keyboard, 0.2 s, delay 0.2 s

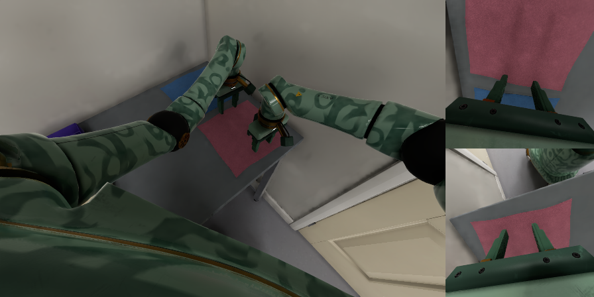R 130 524 335, 1 100 0, -82 1 -57, 50. L 19 524 498, 0 100 -1, -82 -1 -58, 50. Base. Camera 578, 0 86 52, 100 0 0

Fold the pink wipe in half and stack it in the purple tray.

R> f13 L> f13 w1
